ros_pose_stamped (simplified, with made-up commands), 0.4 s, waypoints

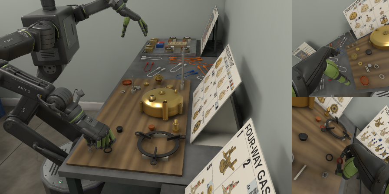R 312 -605 46, 0 0 -100, 98 -21 0, 11, tips 18 28 107, 18 64 108, 6 44 65, -10 41 59, -21 40 53. L 426 2 290, 0 0 -100, -100 0 0, 96, tips 15 12 123, 21 -106 124, 4 -106 125, -13 -107 122, -28 -104 102. Base. Camera 492 -1297 601, -2 89 -46, 100 -1 -5
right_pose: {position: {x: 0.3123, y: -0.6053, z: 0.0460}, orientation: {x: 0.776, y: 0.630, z: -0.001, w: 0.001}}
right_gripper: {position: 0.0109}
right_thumb: {thumb_x: 0.0176, thumb_y: 0.0281, thumb_z: 0.1069}
right_index: {index_x: 0.0181, index_y: 0.0641, index_z: 0.1079}
right_middle: {middle_x: 0.0063, middle_y: 0.0437, middle_z: 0.0654}
right_ring: {ring_x: -0.0098, ring_y: 0.0405, ring_z: 0.0585}
right_little: {little_x: -0.0212, little_y: 0.0400, little_z: 0.0532}
left_pose: {position: {x: 0.4257, y: 0.0024, z: 0.2896}, orientation: {x: 0.708, y: -0.707, z: -0.001, w: 0.000}}
left_gripper: {position: 0.0960}
left_thumb: {thumb_x: 0.0150, thumb_y: 0.0120, thumb_z: 0.1231}
left_index: {index_x: 0.0211, index_y: -0.1056, index_z: 0.1242}
left_middle: {middle_x: 0.0040, middle_y: -0.1062, middle_z: 0.1253}
left_ring: {ring_x: -0.0126, ring_y: -0.1069, ring_z: 0.1215}
left_little: {little_x: -0.0282, little_y: -0.1044, little_z: 0.1022}
base: {forward: 0.0000, left: 0.0000, turn_left: 0.000}

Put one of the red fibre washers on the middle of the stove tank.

right_pose: {position: {x: 0.3644, y: -0.5365, z: 0.0871}, orientation: {x: 0.789, y: 0.615, z: -0.001, w: 0.001}}
right_gripper: {position: 0.0086}
right_thumb: {thumb_x: 0.0170, thumb_y: 0.0295, thumb_z: 0.1059}
right_index: {index_x: 0.0183, index_y: 0.0610, index_z: 0.1067}
right_middle: {middle_x: 0.0063, middle_y: 0.0438, middle_z: 0.0670}
right_ring: {ring_x: -0.0100, ring_y: 0.0419, ring_z: 0.0595}
right_little: {little_x: -0.0211, little_y: 0.0409, little_z: 0.0535}
left_pose: {position: {x: 0.4261, y: 0.0025, z: 0.2894}, orientation: {x: 0.708, y: -0.707, z: -0.001, w: 0.001}}
base: {forward: 0.0000, left: 0.0001, turn_left: 0.000}
